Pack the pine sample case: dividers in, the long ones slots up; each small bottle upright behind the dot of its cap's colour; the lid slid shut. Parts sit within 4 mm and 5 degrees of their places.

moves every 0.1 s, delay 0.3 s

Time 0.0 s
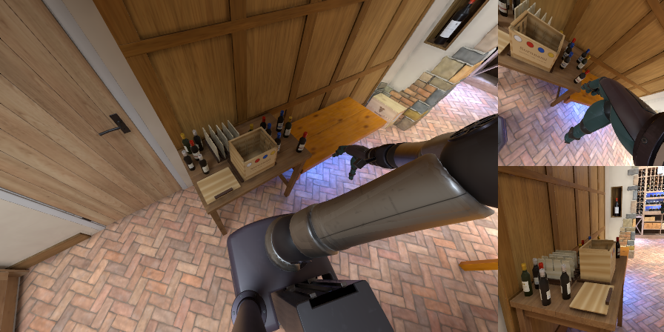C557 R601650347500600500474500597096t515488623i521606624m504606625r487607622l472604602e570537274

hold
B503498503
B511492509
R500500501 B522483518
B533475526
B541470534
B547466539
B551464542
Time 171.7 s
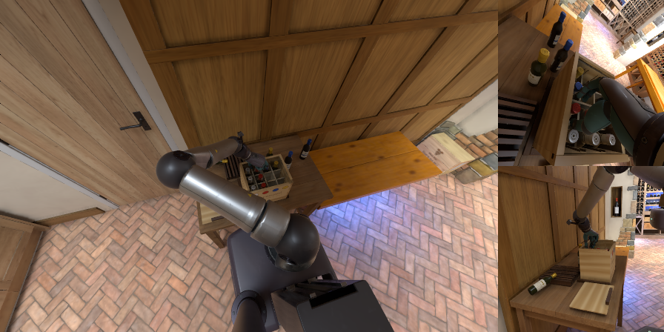C557 R515697377500600500600500501047t514515625i524577625m506577625r490541561l478539555e456596308

R469473520504482501500r500501501l501500502
R467474522505478501500r500501501
R466476523506475501500
R467483522506476502500l500500501
R468492522506476502500
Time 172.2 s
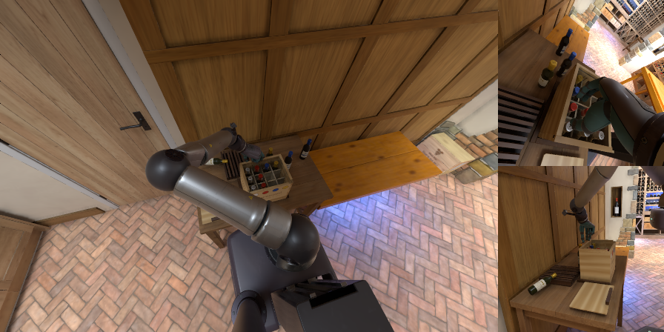C557 R507684381499600502599500513046t515516625i524577625m506577625r490540565l479539558e456587302

R469506521506476502500
R471518520506475503500
R472527519505475503500
R474531518505475504500
R474533518505474504500
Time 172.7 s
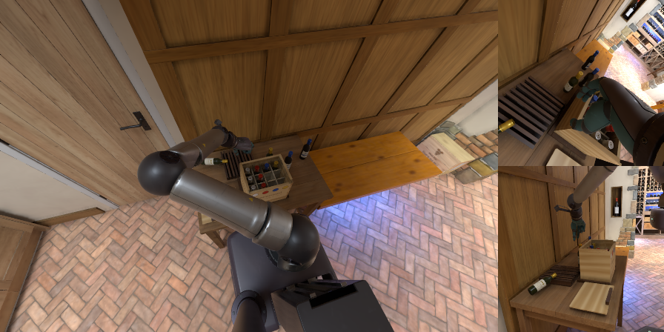C557 R493681391495599509589500545046t515516625i524577625m506577625r490540566l478539559e456582298

R475534518505474505500
R475535518505474505500
R476535518504474505500
R475535518504474506500
R476535518503474506500
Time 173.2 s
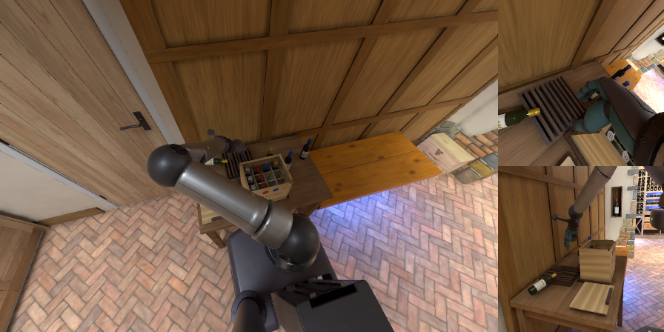C557 R482693399487598512568500573046t515516625i524577625m506577625r490540566l478539559e458584304

R475535518503474506500
R475535518503475506500
R474536519502475507500
R475537519502476507500
R480535516501481506500
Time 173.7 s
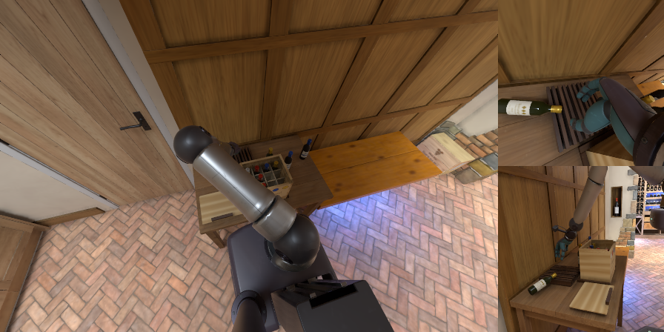C557 R472708406476597509538500592046t515516625i524577625m506577625r490540566l478539559e468586321

R486532512501488504500
R492522506
hold
hold
hold
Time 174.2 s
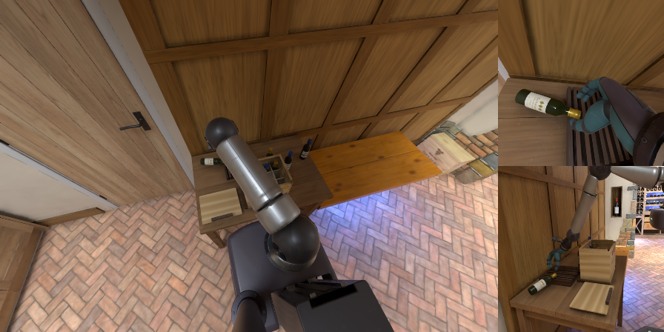C557 R462722412468595504513500599046t515516625i524577625m506577625r490540566l478539559e483595339

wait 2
R502499500
R503499500 B500502500
R505499501 B500504500
R507499501 B500506500
R509499501 B500507500
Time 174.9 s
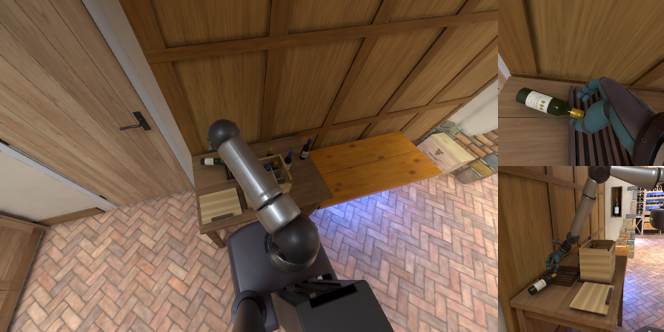C557 R462724412467594504512500599046t515516625i524577625m506577625r490540566l478539559e484598340

R512499502 B500509500
R514500503 B500511500
R516500503 B500512500
R517500504 B500513500
R519499504 B500514500
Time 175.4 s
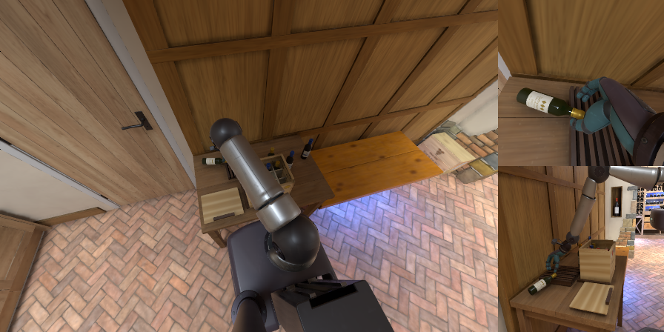C557 R464724413467594504512500599046t515516625i524577625m506577625r490540566l478539559e486598342

R521499505 B500515500
R521499504 B500516500
R522499505 B500517500
R522499505 B500517499
R523499505 B500516499
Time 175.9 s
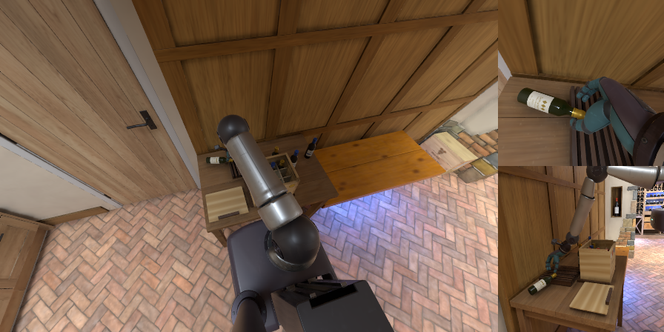C557 R471724415468595504512500599046t515516625i524577625m506577625r490540566l478539559e492597345

R523499505 B500516500
R522499505 B500516500
R521499505 B500515500
R519499504 B500514500
R519499504 B500513500
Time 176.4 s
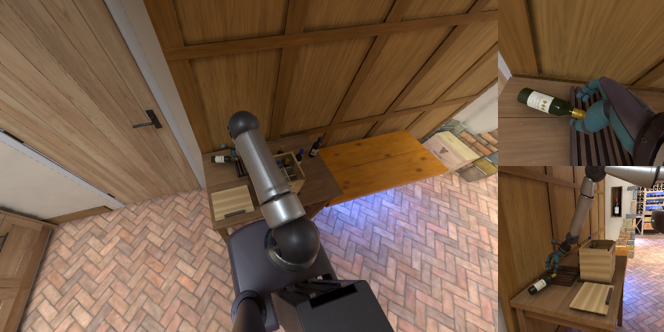C557 R479724417467594504512500599046t515516625i524577625m506577625r490540566l478539559e500597348

R518499504 B500512500
R515499503 B500510500
R513499503 B500508500
R511499502 B500507500
R509499502 B500505500
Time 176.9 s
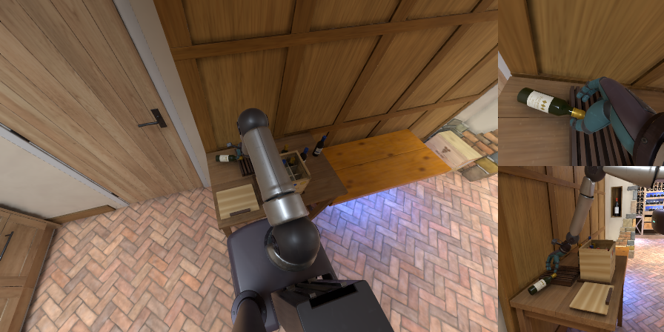C557 R486724419468595504512500599046t515516625i524577625m506577625r490540566l478539559e507596351

R507499501 B500503500
hold
hold
hold
hold
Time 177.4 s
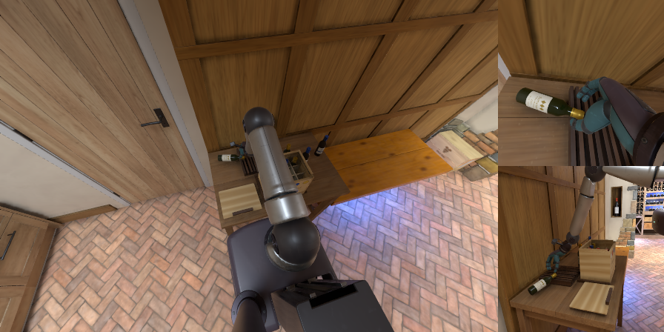C557 R490724420467594504512500599046t515516625i524577625m506577625r490540566l478539559e511596352

hold
R502513498t500512500i500489500m500489500
R502526498t500513500i500488500m500488500
R503532498t500513500i500487500m500487500
R502527499i500494500m500494500
R502517499t501509497i499495498m500496498r500500499l500500499
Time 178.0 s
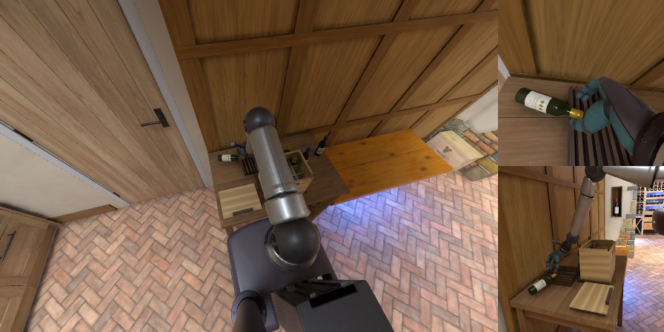C557 R491724420467594504512500599042t515518625i524575626m506575626r490540566l478539559e511597352

R501509498t501508497i499496498m500496498r500500498l501500498
Rt501510497i499495499m500494498r500500497l501500497
Rt500510498m500493498
Rt500511498m499492498r500501498l500501498
Rt500512497i500496499r500501498
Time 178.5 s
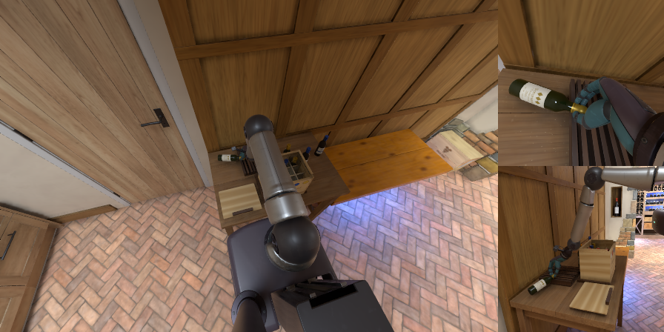C557 R491733420467594504512500599016t516532624i523561624m506564625r490540565l478539558e511605354

Rr500501498l500501499
Rt500513496i500495498m500492497l500500499
Rt500510497i499496499m500494498
R501504497t500503499i500499500m500498499
R502505497t500499500i500502500m500501500r500500501l500500501
R502508497t500497500i500504500m500503500
R502509497t500495500i500506500m500505500
hold
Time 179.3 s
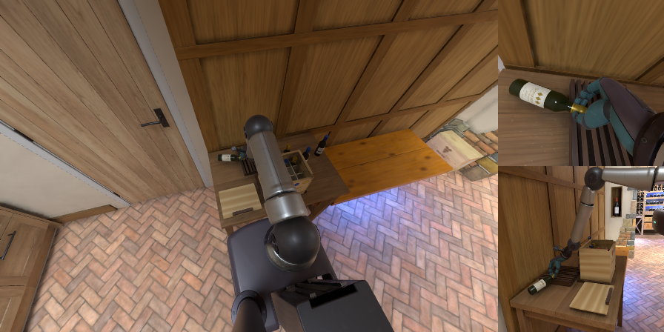C557 R491733420467594504512500599016t516531624i524560625m506564625r490541561l478540555e511605354

hold
Rt500499500
Rm499502501
hold
hold
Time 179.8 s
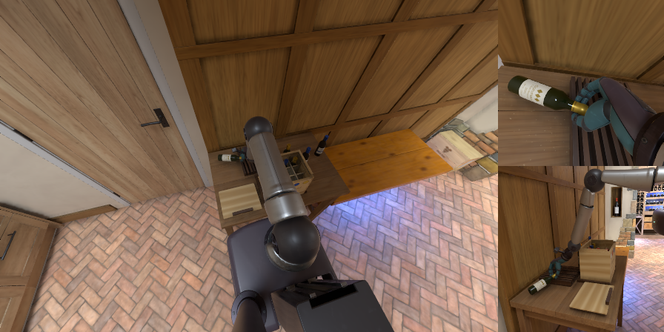C557 R492736419467594504512500599026t516526624i524566625m507568625r490541562l478540556e511607354

Rt499504500i500497500m500491500r500499504l501499504
Rt499509500
R500501498t499504500i500497500m500496500
R500501498t500501500i500501500
Rt501512496i499495499m500496498r500500499l500500499
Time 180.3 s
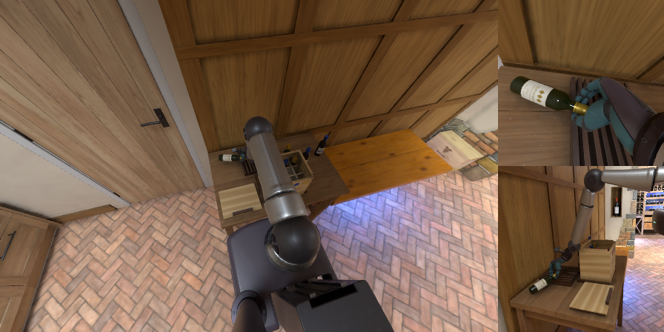C557 R492736420468594504512500599022t515527624i524565625m506564625r490540564l479539558e511607354

Rt502523492i498490497m500490496r500500497l500500497
Rt503530488i498485495m500486494l501500497
R500500499500500500500r500500497
Ri498485495m499486494r500500497l501501497
hold
